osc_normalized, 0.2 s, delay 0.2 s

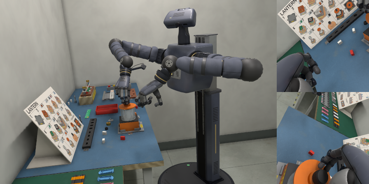R 458 30 165, 0 -2 -100, 63 78 -1, 38, tips 15 20 124, 23 73 125, 6 73 125, -10 40 64, -21 39 58. L 449 291 192, 0 0 -100, -91 42 0, 30, tips 16 -16 107, 16 -78 107, 6 -44 74, -10 -41 66, -21 -39 60. Base. Camera 904 1241 555, -38 -89 -26, -91 41 -9

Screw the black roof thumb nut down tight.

[0.003, 0.002, -0.003, -0.012, -0.003, 0.430, 0.21, 0.000, 0.000, 0.000, 0.000, 0.000, 0.000, 0.000, 0.000, 0.000, 0.000, 0.000, 0.000, 0.000, 0.000, 0.000, 0.000, 0.000, 0.000, 0.000, 0.000, 0.000, 0.39, 0.000, 0.000, 0.000, 0.000, 0.000, 0.000, 0.000, 0.000, 0.000, 0.000, 0.000, 0.000, 0.000, 0.000, 0.000, 0.000, 0.000, 0.000]
